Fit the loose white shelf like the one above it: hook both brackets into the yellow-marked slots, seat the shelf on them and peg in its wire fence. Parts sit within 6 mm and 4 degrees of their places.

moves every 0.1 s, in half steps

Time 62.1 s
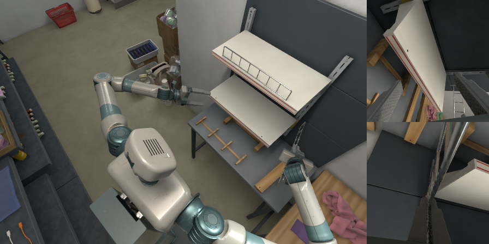C559 R634735350542558569415500552004e611708219 L528740434594534508534406503100e382702437

R434488572503458499500
R433496574503456499500
R432496573501456498500
R433498571500456500500
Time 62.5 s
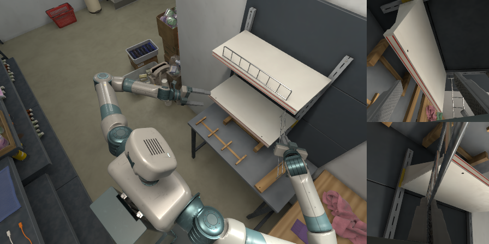C559 R622734364522557579404500526004e613710226 L528740434594534508534406503100e382702437

R431498570500456500500
R431498570500458500500e514502565
R431498570500458500500e514500569
R432496569500458500500
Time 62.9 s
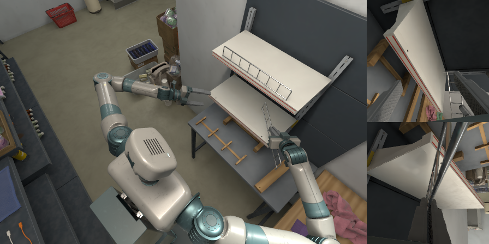C559 R610734378499558582400500499004e615710238 L528740434594534508534406503100e382702437

R432496569502456501500
R433498567503456499500
R433498567503456499500
R434498565501458498500
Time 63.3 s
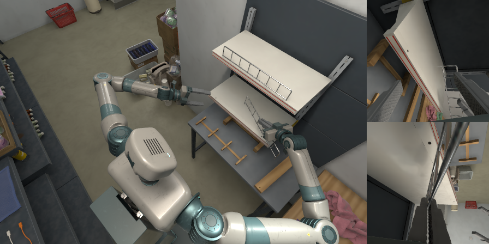C559 R598735391476557578404500471004e617712252 L528740434594534508534406503100e382702437

R432498564500458500500
R431498566500458500500
R430498568501460498500
R430498572503464499500e478506616
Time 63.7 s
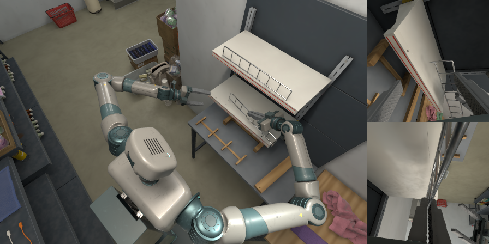C559 R586735404456558569416500446004e615715271 L528740435594534508534406503100e382702437

R431500570503474499500
R436502566500482500500
R454510549
R473516528
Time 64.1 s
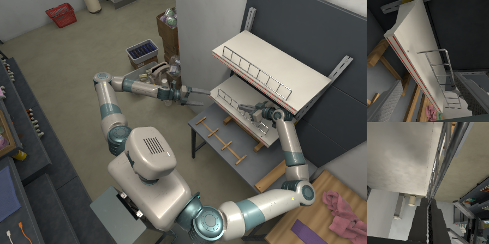C559 R575736416449558564422500437004e611715288 L528741435594534508534406503100e382701436

R490514508
hold
hold
R499498497500498500500
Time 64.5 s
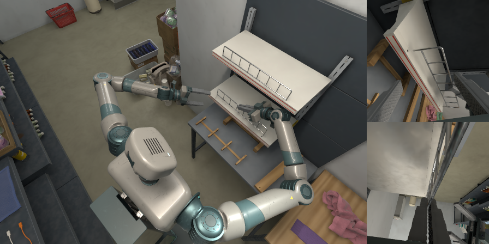C559 R575738416449558564422500438004e610717289 L528740434594534508534406503100e382701437

hold
R499496497
R499496497
R498502496502500501500
